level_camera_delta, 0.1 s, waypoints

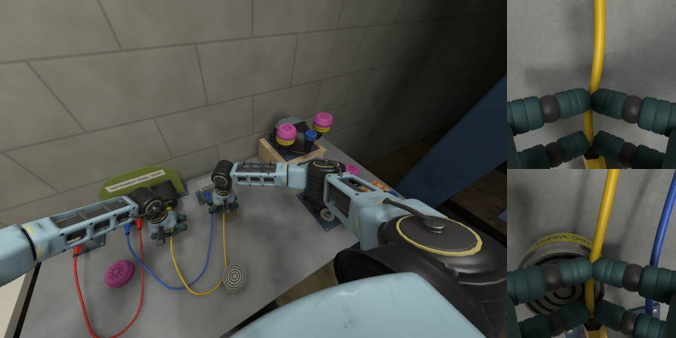R -126 630 362, -13 99 -3, -94 -14 -32, 0, tips 19 -6 108, 19 7 108, -19 9 109, -19 -9 109. L -303 628 268, -1 100 5, -95 0 -32, 0, tips 19 6 108, 19 -7 108, -19 -9 109, -19 8 109. Base. Camera 674, 0 73 69, 100 0 0

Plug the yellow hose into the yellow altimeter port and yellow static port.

R495499508499501500500t500509493i500486489m500485487r500515487 L496501510500502500500t500491493i500514488m500515487r500485487 B500499500
